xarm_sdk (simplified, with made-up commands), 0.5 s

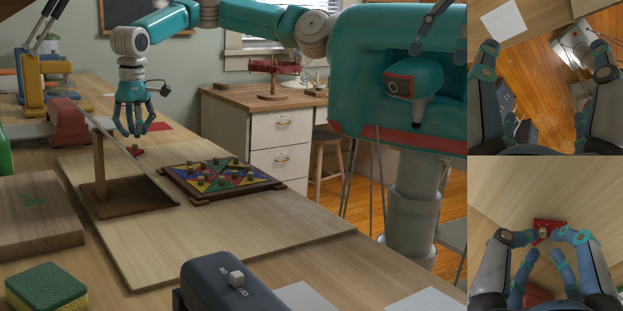R 363 -587 68, 0 1 -100, 89 -45 -1, 26, tips 0 -20 123, 19 0 123, 0 20 123, -20 0 123. L 413 126 316, 0 0 -100, 0 -100 0, 126, tips 0 73 123, 73 0 123, 0 -73 123, -73 0 123. Base. Camera 1102 227 368, -78 -54 -31, -58 81 3
right.set_servo_cartesian([363.3, -587.4, 68.3, -179.6, -0.5, 63.0])
right.set_gripper_position(174)
right.move_thumb(0.0, -19.6, 122.8)
right.move_index(18.9, 0.0, 123.1)
right.move_middle(0.0, 19.5, 123.4)
right.move_ring(-19.5, 0.0, 123.4)
left.set_servo_cartesian([412.7, 126.4, 316.2, 180.0, 0.1, 0.0])
left.set_gripper_position(850)
left.move_thumb(0.0, 72.7, 123.1)
left.move_index(72.8, 0.0, 123.1)
left.move_middle(0.0, -72.8, 123.1)
left.move_ring(-72.8, 0.0, 123.1)
base.move(0.0, 0.0, 0.0)

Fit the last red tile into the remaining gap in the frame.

right.set_servo_cartesian([362.6, -589.6, 57.6, -179.7, -0.3, 63.0])
right.set_gripper_position(173)
right.move_thumb(0.0, -18.9, 122.8)
right.move_index(19.0, 0.0, 123.2)
right.move_middle(0.0, 19.7, 123.5)
right.move_ring(-19.8, 0.0, 123.5)
left.set_servo_cartesian([412.4, 126.5, 316.3, 180.0, 0.0, 0.0])
